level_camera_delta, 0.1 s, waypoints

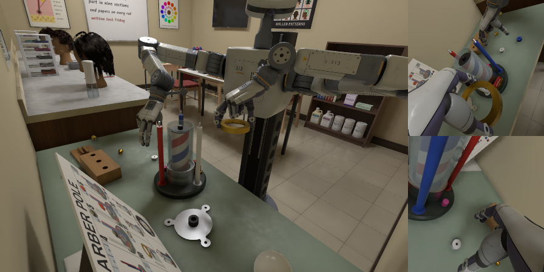R -178 367 729, -1 100 0, -36 0 -93, 94, tips 15 -8 124, 23 101 126, 7 102 125, -10 40 66, -22 39 60. L 109 246 607, 0 100 0, 100 0 5, 89, tips 14 5 124, 24 -100 126, 6 -98 125, -10 -42 56, -22 -42 51. Base. Camera 470, 2 44 90, 100 -5 0

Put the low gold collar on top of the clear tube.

R501500500500500500499t499500500i500499500m500501500r500500500l500500500 L437454497500499500485t500484502i500504501m500509500r500500500l500500500 B500500500
